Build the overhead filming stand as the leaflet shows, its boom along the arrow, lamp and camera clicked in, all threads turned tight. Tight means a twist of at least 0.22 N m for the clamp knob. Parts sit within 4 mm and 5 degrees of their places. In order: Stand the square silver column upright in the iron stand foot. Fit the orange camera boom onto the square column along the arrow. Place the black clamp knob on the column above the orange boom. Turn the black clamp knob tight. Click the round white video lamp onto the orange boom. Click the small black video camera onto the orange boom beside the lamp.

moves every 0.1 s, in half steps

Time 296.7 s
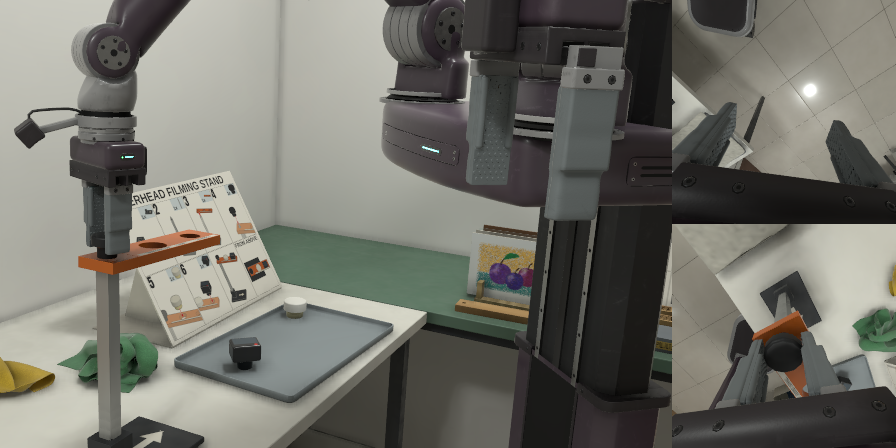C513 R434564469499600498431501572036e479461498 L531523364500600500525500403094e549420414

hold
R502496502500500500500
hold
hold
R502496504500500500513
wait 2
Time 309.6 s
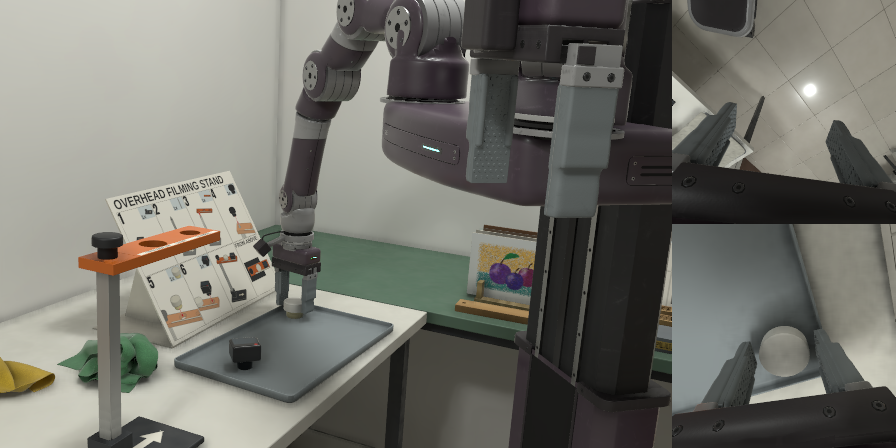C513 R488634617500600500424500565061e502513593 L531523365500600500525500403094e549420413

R502498500
hold
hold
R500498498500500500460
R500498498500500500460
R502498500500500500460
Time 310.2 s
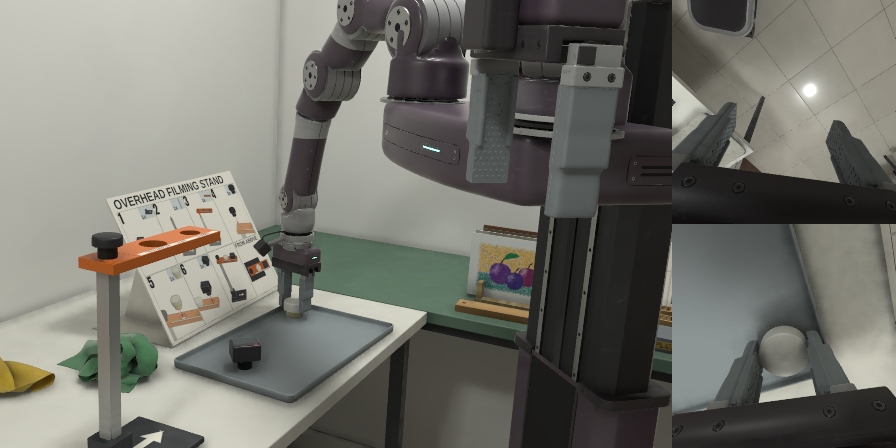C513 R488634617500600500424500565046e502513593 L531523365500600500525500403094e549420413

R502498500500500500490
R500498500500500500490
R500498498500500500490
hold
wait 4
R500474500
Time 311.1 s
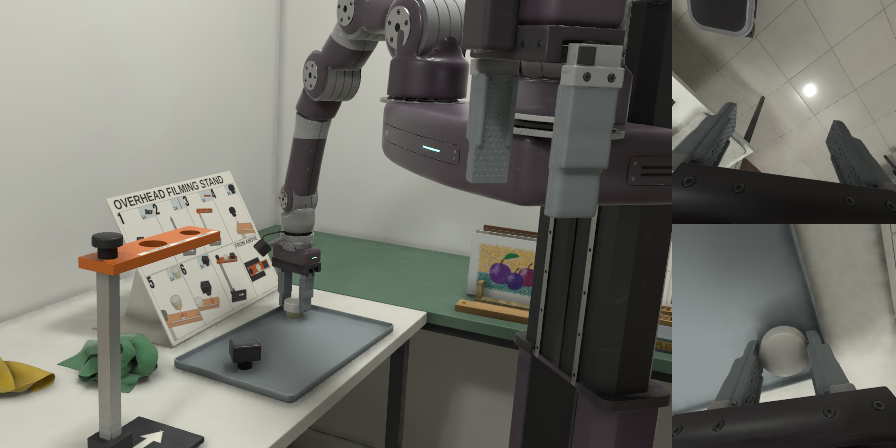C513 R488634617500600500424500565046e502513593 L531523365500600500525500403094e549420413

R498448494
R491432468500498500500
R482428439 L502500498
R476424421498498500500e473418459 Le500500502
R475424413
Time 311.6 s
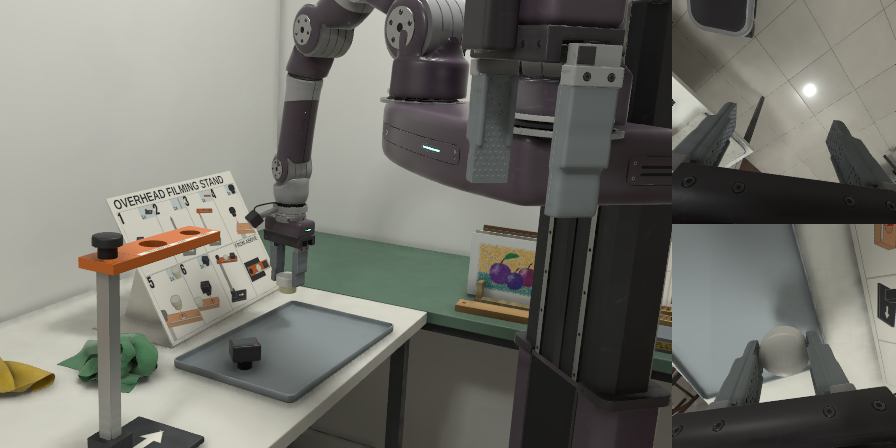C513 R484615604499600501423499564046e497494588 L531523365500600500525500403094e549420414

R473424409498496500500
R473424409
R473424411496498500500
R473424411496496498500
R473424411
